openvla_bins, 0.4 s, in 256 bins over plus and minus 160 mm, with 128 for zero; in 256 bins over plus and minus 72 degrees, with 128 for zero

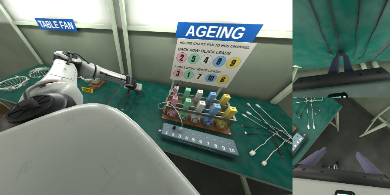R 465 321 60, 25 68 69, 22 65 -72, 128. L -75 -56 860, 14 17 98, -97 -16 17, 15. Base. Head 52 42. Camera 561, 0 -74 -67

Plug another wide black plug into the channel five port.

128 128 128 128 128 128 255 133 130 77 113 107 109 1 128 128 128 128 128
